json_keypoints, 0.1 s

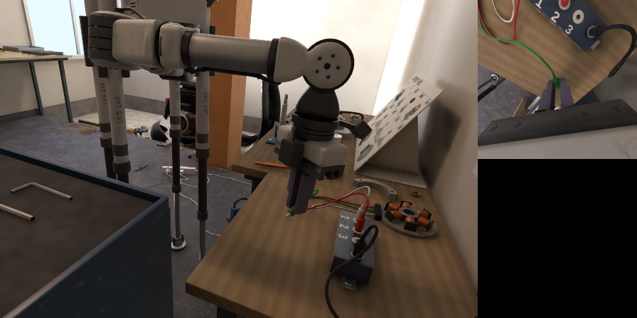R 812 -26 102, -1 -4 -100, 100 -10 0, 11. Base. Camera 1088 -351 356, -75 53 -40, 56 83 7
{"arm": {"points": [813.2, -21.7, 222.1, 797.0, -25.0, 102.2, 827.7, -28.0, 102.1]}, "base": [0.0, 0.0, 0.000]}

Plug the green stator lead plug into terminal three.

{"arm": {"points": [817.7, -36.3, 226.3, 815.8, -9.4, 108.9, 834.9, -15.3, 109.0]}, "base": [-0.1, 0.0, 0.000]}
